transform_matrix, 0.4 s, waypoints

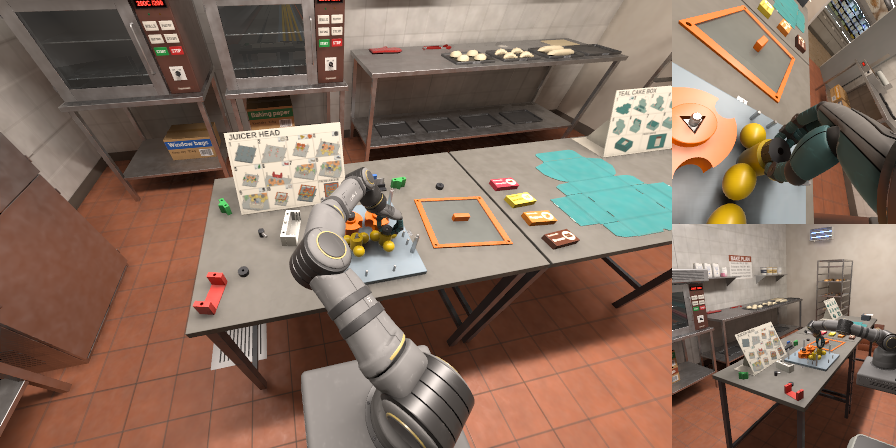R 529 -131 95, 1 1 -100, -33 -94 -1, 24, tips 10 18 104, 18 56 105, 3 55 105. Base. Head -12 47. Camera 18 144 713, 67 -14 -73, -20 -98 0
matrix: 0.942 -0.335 0.010 0.529 -0.335 -0.942 0.011 -0.131 0.005 -0.014 -1.000 0.095; gripper: 0.024; thumb: 0.010 0.018 0.104; index: 0.018 0.056 0.105; middle: 0.003 0.055 0.105
base: 0.000 0.000 0.000
head: -0.202 0.819

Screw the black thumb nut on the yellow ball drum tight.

matrix: 0.504 -0.863 -0.004 0.528 -0.863 -0.504 0.000 -0.129 -0.003 0.004 -1.000 0.096; gripper: 0.009; thumb: 0.015 0.029 0.102; index: 0.017 0.049 0.103; middle: 0.004 0.051 0.103
